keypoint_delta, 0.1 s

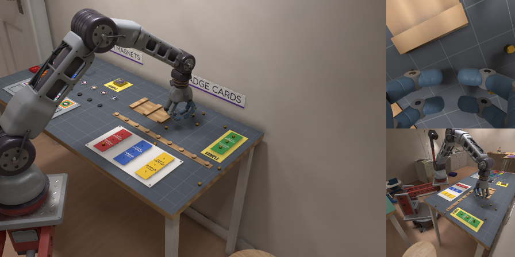R -12 816 1221, 0 100 -1, 88 0 48, 16, tips 18 -16 130, 18 16 130, -18 16 131, -18 -16 130. Base. Camera 1657, 3 58 81, 100 -5 0

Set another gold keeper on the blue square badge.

R545508532496500504509499496t500500500i500500500m500500500r500500500 B500500500
